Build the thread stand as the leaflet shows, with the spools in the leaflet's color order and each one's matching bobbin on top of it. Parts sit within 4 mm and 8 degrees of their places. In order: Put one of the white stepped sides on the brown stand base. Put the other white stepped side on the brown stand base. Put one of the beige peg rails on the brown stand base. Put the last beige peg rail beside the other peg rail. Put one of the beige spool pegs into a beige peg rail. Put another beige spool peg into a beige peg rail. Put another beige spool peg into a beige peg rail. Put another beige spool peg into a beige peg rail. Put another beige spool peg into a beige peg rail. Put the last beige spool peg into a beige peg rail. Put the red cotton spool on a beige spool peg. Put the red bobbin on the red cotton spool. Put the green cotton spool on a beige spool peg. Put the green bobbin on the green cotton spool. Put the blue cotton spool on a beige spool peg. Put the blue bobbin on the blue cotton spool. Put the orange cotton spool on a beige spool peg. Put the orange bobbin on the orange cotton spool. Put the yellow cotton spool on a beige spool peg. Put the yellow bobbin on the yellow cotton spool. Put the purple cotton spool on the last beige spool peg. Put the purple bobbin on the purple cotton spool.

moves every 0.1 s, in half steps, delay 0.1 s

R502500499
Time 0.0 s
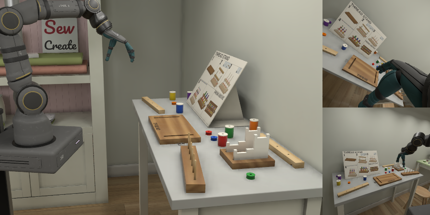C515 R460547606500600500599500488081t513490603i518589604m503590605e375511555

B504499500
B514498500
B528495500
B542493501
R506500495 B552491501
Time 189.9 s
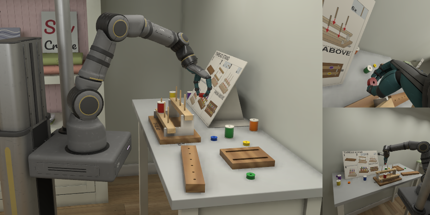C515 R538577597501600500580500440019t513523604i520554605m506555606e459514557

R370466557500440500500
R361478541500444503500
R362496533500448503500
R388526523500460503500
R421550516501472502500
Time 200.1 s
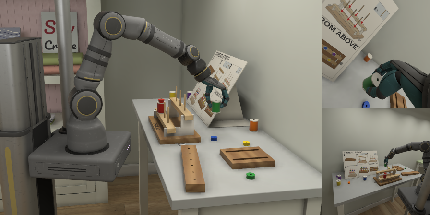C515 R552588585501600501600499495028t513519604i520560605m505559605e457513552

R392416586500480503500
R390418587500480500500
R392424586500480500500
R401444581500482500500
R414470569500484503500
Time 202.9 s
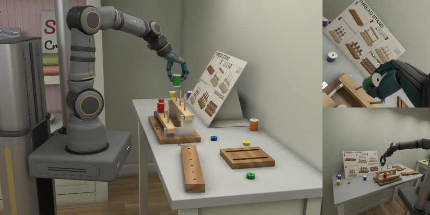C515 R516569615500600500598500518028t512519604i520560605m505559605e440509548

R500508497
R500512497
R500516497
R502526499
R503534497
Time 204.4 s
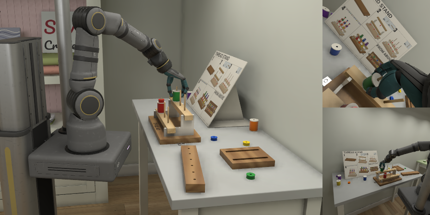C515 R516584615500600500598500518029t512519605i520561605m505560605e444510551

Rt500497500i500503500m500503500
Rt500495500i500505500m500505500
Ri500503500
Ri500502500
hold
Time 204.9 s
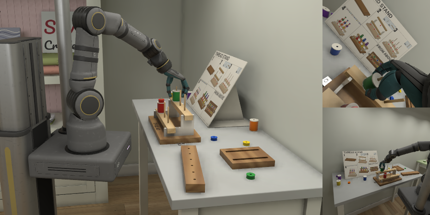C515 R516585615500600500598500518039t512514605i520565605m505565605e444510551

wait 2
R503482497
R503464497
R500446497
R500436497t500501500i500499500m500499500
R503430492
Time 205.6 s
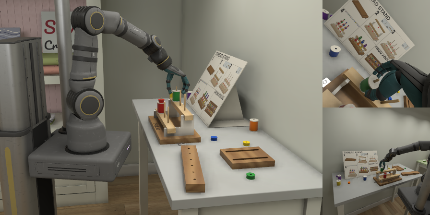C515 R516580615500600500598500518040t512513605i520566605m505566605e442510550

R509426479500502500500
R524436442500504500500
R538452403500506500500
R550482372500508500500
R555506359500510500500
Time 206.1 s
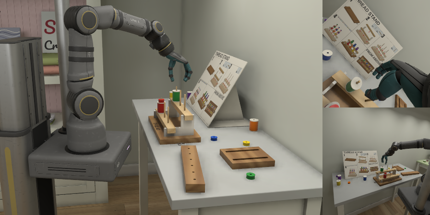C515 R519566607500600500599500516039t512514605i520565605m505565605e437509546

R557526355500510500500
R560534355500510500500
R560538355500510500500
R558540357499510498500
R557542355499512498500
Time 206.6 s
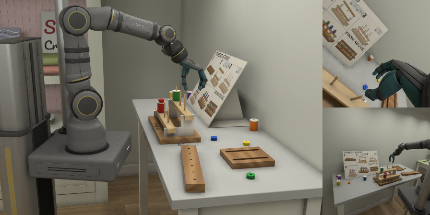C515 R529570581500600501599500511039t512514605i520565605m505565605e434509543

R555542356499512498500
R555542356498510501500
R557540355498510501500
R557540355499510498500
R557540355499510498500
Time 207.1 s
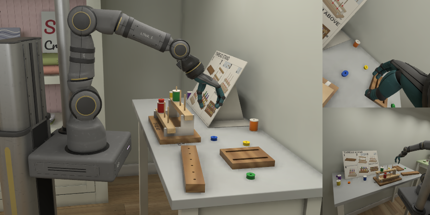C515 R541579551500600501600500503039t512514605i520565605m505565605e442509543

R557540355499510498500
R557542355499510498500
R557544358499510498500
R555548359499510498500
R555556365499510498500
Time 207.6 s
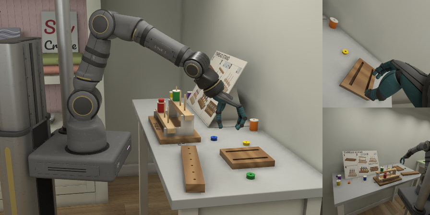C515 R555588518500600501600500495039t512514605i520565605m505565605e460513542

R551566373499508498500e590558454
R541574395499506498500
R531576423499506498500
R517566453
R510552478
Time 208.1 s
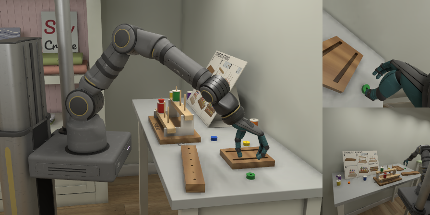C515 R565602493500600500599500489039t512514605i520565605m505565605e478524532

R505530490
hold
hold
hold
hold
hold
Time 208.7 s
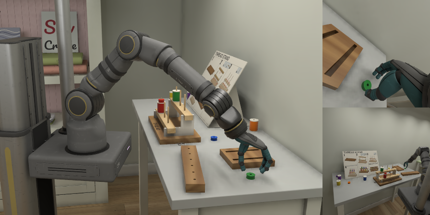C515 R566609490500600500599500488039t512514605i520565605m505565605e481528529

R498500501
R500500503
hold
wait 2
R496510498t500503500i500497500m500497500
R494522500i500499500m500499500
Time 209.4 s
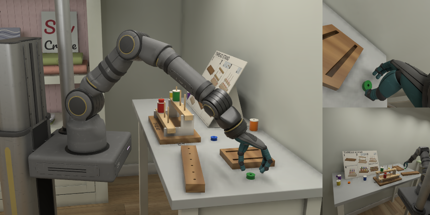C515 R566609491500600500599500488039t512514605i520565605m505565605e481528530

R494528500501500502500t501506499i500497499m500498499
R497526500t501500500i500499500m501500500
R499518498t500503500i500498500m500498500
Rt500500501
Rt500502500m500499500
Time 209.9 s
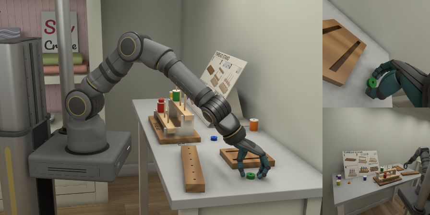C515 R565613491500600500599500488032t513517604i520562605m506563605e482529528

Rt500505499i500498500m500498500
Rt500505499i500497500m500498500
Rt500505499m500498500
Ri500498500m500498500
Rt500503500i500498500m500498500
Rm500498500
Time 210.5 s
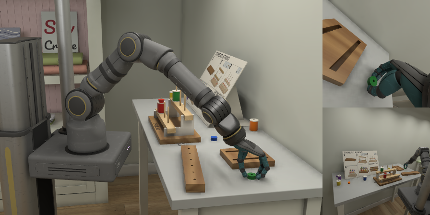C515 R565614490500600500599500488023t513524604i520559605m505559605e482529528

Ri500498500m500498500
Rt500503500i500497500m500498500
Rt500503499m500498499
Rt500504499i499497499m500498499
Ri499497499m500497499
Rm500498500
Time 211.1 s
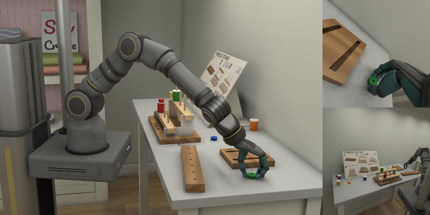C515 R565614490500600500599500488020t513524604i520557605m505557605e482529528

hold
R498488501
R498470504
R493440517500498500500
R484412540
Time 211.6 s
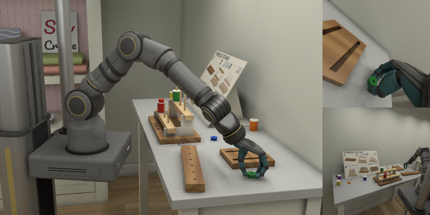C515 R565613491500600500599500488020t513524604i520557605m505557605e481528529

R472398572500494500500
R460400601500494500500
R452412619500492500500
R448426632501490502500
R445438638501490502500
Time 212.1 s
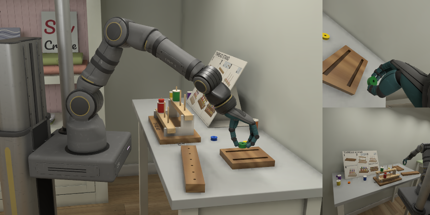C515 R559593506501600500600499491020t513524604i520557605m505557605e468517538

R443448642501490502500
R441454646501490502500
R441458646501490502500
R441460646501490502500
R441460646501488502500
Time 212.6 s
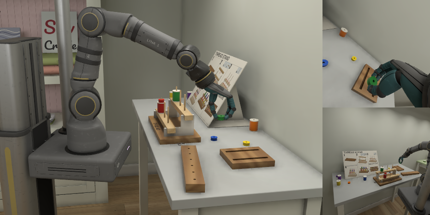C515 R547582536500600500600500499020t513524604i520557605m505557605e447510543

R441460646500488500500
R441462646500490500500
R443462645501490502500
R443462645501490502500
R443460645501490502500
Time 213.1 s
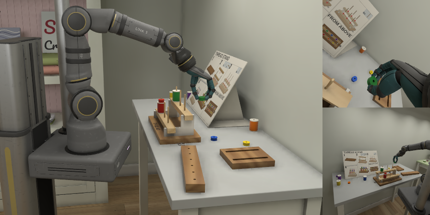C515 R534574566500600500600500506020t513524604i520557605m505557605e435510542

R443460645501490502500
R443462645501490502500
R443466645501490502500
R445478635501490502500
R452496619500490500500
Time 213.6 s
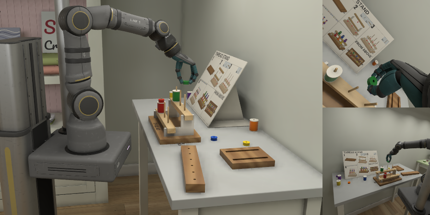C515 R522566597500600500599500513020t513524604i520557605m505557605e434510544

R465516588
R481530551
R493530522503498500500
hold
hold
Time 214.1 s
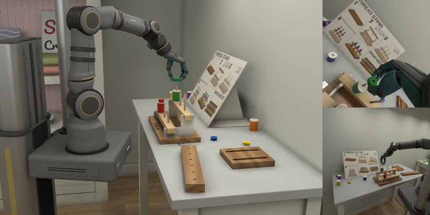C515 R515568615500600500598500517020t513524604i520557605m505557605e440510548

hold
hold
R500500497
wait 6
R502498496
R503498495
hold
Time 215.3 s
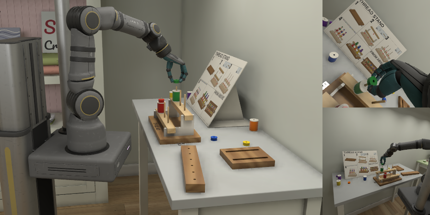C515 R515569615500600501598500518020t513524604i520557605m505557605e439510548

hold
R502500499
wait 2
R502504499497500500500
R500510497496500501500
R500516497
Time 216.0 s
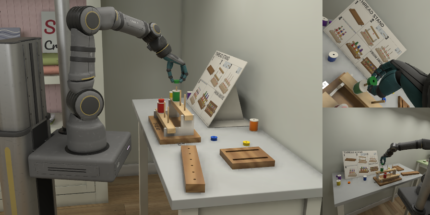C515 R515570615500600500598500518020t513524604i520557605m505557605e440510548

R500516497
R502516499
R502514499
R502512499
R500510497
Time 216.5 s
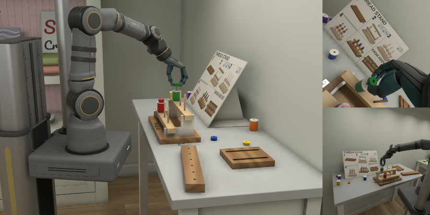C515 R515573615499600499598501518020t513524604i520557605m505557605e441510549

Rt501505499i500498500
hold
hold
Rt500504499
Rt500503500m500499500
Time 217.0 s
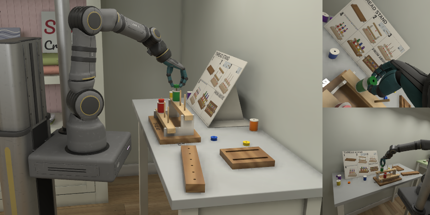C515 R515574615499600499598501518020t513525604i520558606m505557605e441510549

hold
R502502499t500503499
R502510499502500499500
R500516497
R500518497504500499500
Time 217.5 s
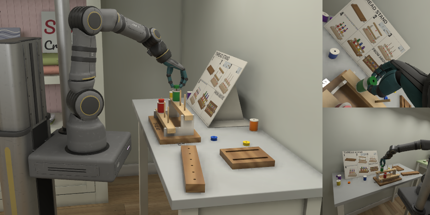C515 R515575615500600499598500518020t513524604i520557606m505557605e441510549

R500514497t500502500i500499500m500499500
Rt500500501i500500501m500500501
Rt500499500i500501500m500501500
Rt500498500i500502500m500502500
Rt500498499i500503499m500503499
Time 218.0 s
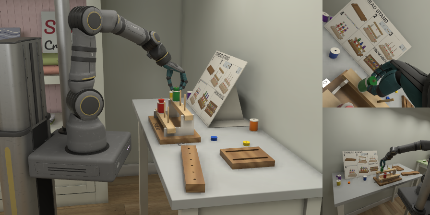C515 R515577615500600501598500518022t513523604i520558606m505557606e441510549

Rt500497500i500503500m500504500
Rt500496500i500503500m500505500
R502500499i500502500m500503500
hold
Rt500498500
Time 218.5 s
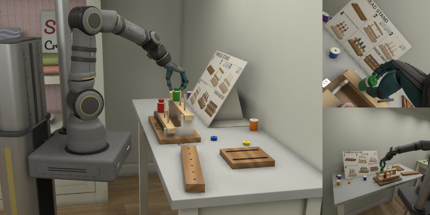C515 R515578615500600501598500518030t513519604i520562606m505562605e441510549

Rm500499500
Ri500499500
hold
Rt500499500
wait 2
R500482497
R501466502t500497500i500503500m500503500
R503454519500494500500t500492500i500508500m500508500
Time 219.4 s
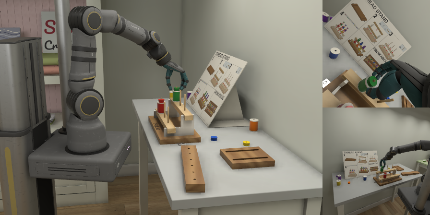C515 R515576615500600501598500518032t513517604i520561606m505562605e441510549

R508460543500486500500
R513494579500474500500
R517532607500464500500
R519562626500460500500
R519576632500458500500
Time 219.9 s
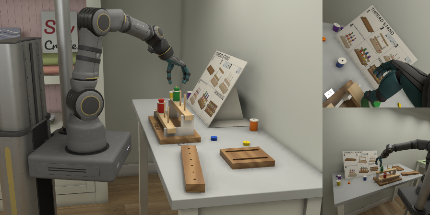C515 R517574629500600500595500533047t513510604i520569606m505569605e447511553

R518584627500458500500
R517588620502460499500
R514588602502466499500
R512582577502474499500
R507568547502484499500
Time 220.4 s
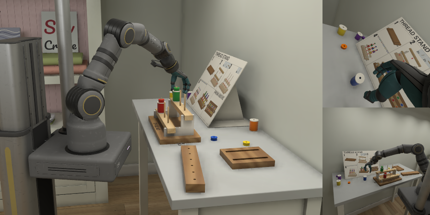C515 R521592654500600499582501557047t513509604i520569606m505569605e465521569

R504552526
R502530509503496500500
hold
hold
hold
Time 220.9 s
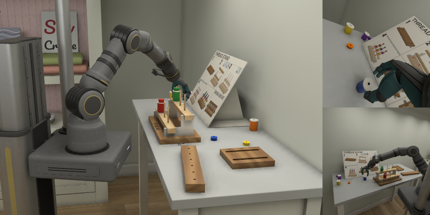C515 R521600659500600500579500562047t513509604i520569606m505569605e469526574

hold
R500512500t500501500i500499500m500498500
R500526500t500506500i500498500
R500540500t500503500
R500542497t500502500
R500536497t500505500i500497500m500497500
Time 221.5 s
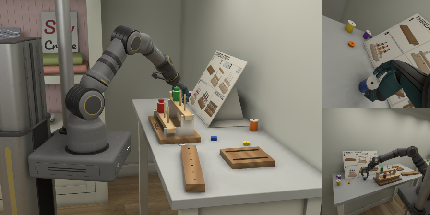C515 R521605659500600500579500562042t513513604i520568606m505568605e470527575

R500528497t500501500i500499500m500499500
R500516497t500505500i500497500m500497500
Rt500498500i500499500m500499500
hold
Rt500501500i500497500m500497500
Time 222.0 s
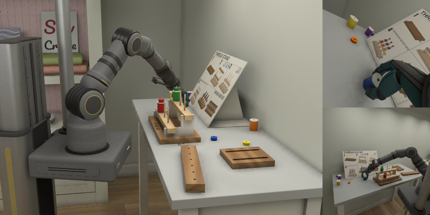C515 R521610659500600500579500562037t513515604i520565606m505565605e470529577

Rt500504500i500494500m500495500
Ri500494500m500495500
Rt500504500i500494500m500495500
Rt500504500m500495500
Rt500499500i500499499m500495500
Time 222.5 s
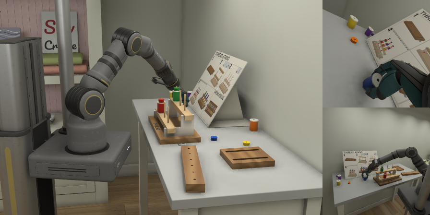C515 R521609659500600500579500562030t513517604i520560606m505560605e470529577

Rt500503499i499497499m500499499
Rt501508499i499495499m500498499
Rm500499499
hold
Rm500498499
hold
R502500499
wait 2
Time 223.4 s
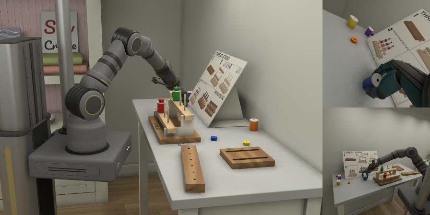C515 R521609659500600500579500562028t513518605i520558606m505558605e470529577

R500480497
R500458494
R499422487500504500500
R499396474500506500500
R499378453500510500500
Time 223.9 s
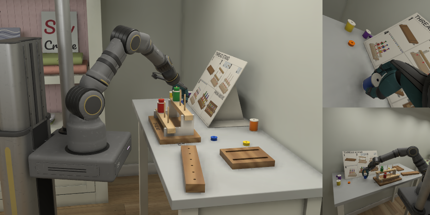C515 R521602658500600500579500561028t513518605i520558606m505558605e469527575

R499374432500514500500
R498382409500520500500
R496392395500524500500
R496406379498528501500
R495418369498530501500
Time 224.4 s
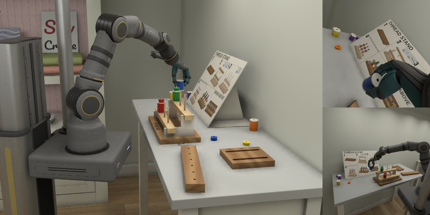C515 R521577642500600501586499551028t513518605i520558606m505558605e460516562

R494430362498530501500
R494438359498532501500
R495448356498532501500
R496460358498532501500
R496486376498528501500
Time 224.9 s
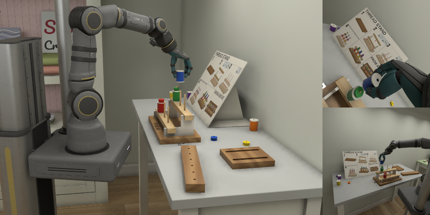C515 R519564614500600500595500530028t513518605i520558606m505558605e441510549

R497510399498522501500
R499528435498516501500
R501532465
R501524486t500507499
hold
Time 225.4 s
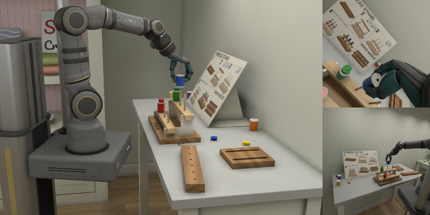C515 R519566597500600500598500518028t513518605i520558606m505558605e430510544

hold
hold
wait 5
R504502499504500502500
R507504499508500503500
R506506498508500503500
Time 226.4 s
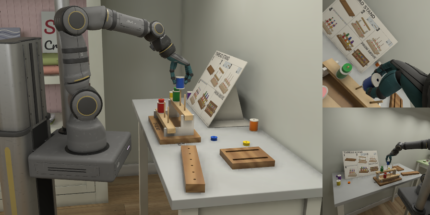C515 R519567597500600500598500518028t512518605i520558606m505558605e431510544

R503508497
R502508499
R502510499
R502510499
R500510497
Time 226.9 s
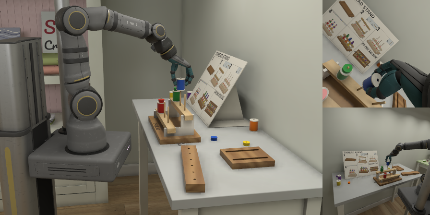C515 R519569597498600504598501518028t512518605i520558606m505558605e431510544

R500512497
R502516499
R502524499
R502534499
R500542497
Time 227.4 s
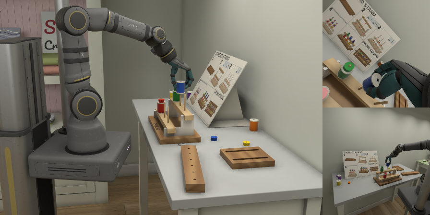C515 R519572597498600504598501518028t512518605i520558606m505558605e432510544

R502546499
R500544497
R500540497
R500532497
R502524499t501505499i500497499m500499500
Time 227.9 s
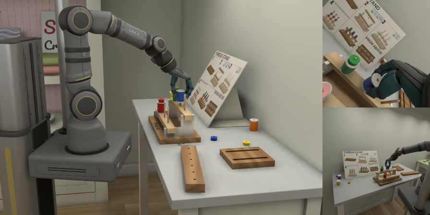C515 R519581597498600503598501518028t512518605i520558606m505558605e434510545

R502514499t500502500i500499500
Rt500499500i500501500m500501500
Rt500499500i500501500m500501500
Rt500498500i500502500m500502500
Rt500497500i500503500m500503500
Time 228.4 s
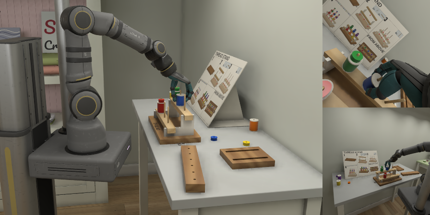C515 R519585597498600504598501518031t512516605i520560606m505560605e435510546

Rt500495500i500507500m500506500
Rt500496500
Rt501498500
Ri500501500
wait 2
R502484499
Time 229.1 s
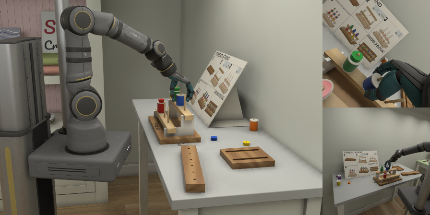C515 R519585597498600504598501518042t513512605i520567606m505566605e435510546

R502466499
R500448500
R500440497t500501500i500499500
R505432493500496500500m500499500
R514434485500494500500
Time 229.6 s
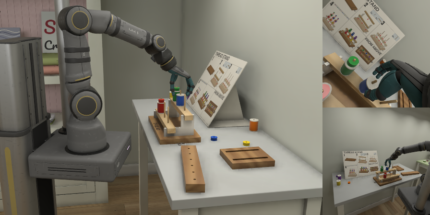C515 R519578597498600504598501518041t513512605i520566606m505566605e433510545

R541460462500480500500t500501500
R570494434499468498500
R593534414497460497500
R597560408497458497500
R593582412496458495500
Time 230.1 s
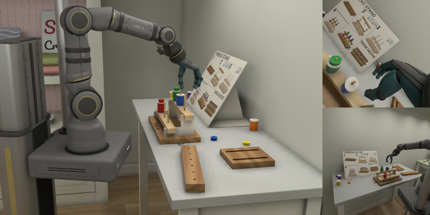C515 R528572589498600503595501533040t513513605i520566606m505565605e436510544

R587596417496460495500
R575610427496466495500
R561618439497472497500
R544614456499480496500
R528602471500486497500
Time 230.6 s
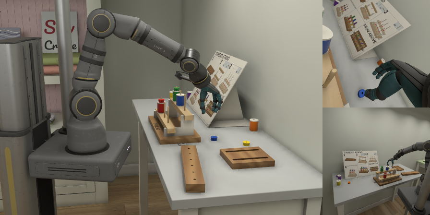C515 R544589574499600500583501555039t513513605i520566606m505565605e456512548

R514580485
R505556493
R500530497
hold
hold
